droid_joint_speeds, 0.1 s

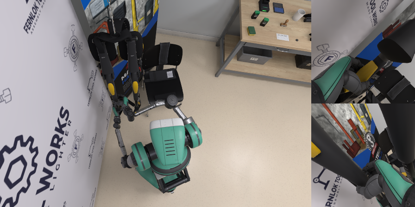R joints 112 -6 -85 89 28 -92 168, 578 223 1005, 64 66 -39, 67 -73 -13, 39, tips 15 20 124, 21 72 125, 4 76 126, -13 73 121, -27 69 109. L joints 17 18 -5 90 120 -17 -18, 639 182 725, 53 -85 -4, -85 -52 -11, 30, tips 16 -25 124, 21 -69 125, 4 -70 125, -12 -68 122, -28 -67 109. Torso joints 124. Base. Camera -19 242 2409, 30 -20 -93, -39 -92 7

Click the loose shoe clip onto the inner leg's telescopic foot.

[0.00, -0.01, 0.00, -0.02, 0.00, 0.01, -0.01, 0.75, 0.000, 0.000, 0.000, 0.000, 0.000, 0.000, 0.000, 0.000, 0.000, 0.000, 0.000, 0.000, 0.000, 0.000, 0.000, -0.02, -0.07, 0.07, -0.06, 0.02, -0.09, -0.09, 0.84, 0.000, 0.000, 0.000, 0.000, 0.000, 0.000, 0.000, 0.000, 0.000, 0.000, 0.000, 0.000, 0.000, 0.000, 0.000, -0.001, 0.000, 0.000, 0.00]
